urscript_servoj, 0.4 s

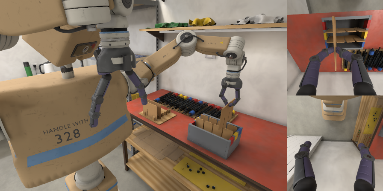R joints 154 -18 -138 56 69 96 -156, 282 34 1269, 0 0 -100, 0 100 0, 126, tips 0 -74 146, 0 74 147. L joints -27 129 -2 64 -71 44 83, 315 659 1073, 2 3 -100, -100 0 -2, 0, tips 0 7 145, 0 -7 146. Torso joints 517. Base. Camera 577 -154 1447, -69 61 -39, 67 74 -4
servoj([2.6890, -0.3183, -2.4085, 0.9805, 1.2062, 1.6724, -2.7251]) # right
rq_move(0) # right
set_thumb([0.000, -0.074, 0.146]) # right
set_index([0.000, 0.074, 0.147]) # right
servoj([-0.4631, 2.2563, -0.0435, 1.1256, -1.2333, 0.7712, 1.4442]) # left
rq_move(255) # left
set_thumb([0.000, 0.007, 0.145]) # left
set_index([0.000, -0.007, 0.146]) # left
set_torso([0.517])
set_base([0.000, 0.000, 0.0000])

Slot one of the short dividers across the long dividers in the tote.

servoj([2.6879, -0.3183, -2.4097, 0.9795, 1.2066, 1.6726, -2.7258]) # right
servoj([-0.4470, 2.1899, -0.0057, 1.2115, -1.2026, 0.6509, 1.5118]) # left
set_thumb([0.000, -0.009, 0.136]) # left
set_index([0.000, 0.018, 0.131]) # left
set_base([0.000, 0.000, -0.0005])
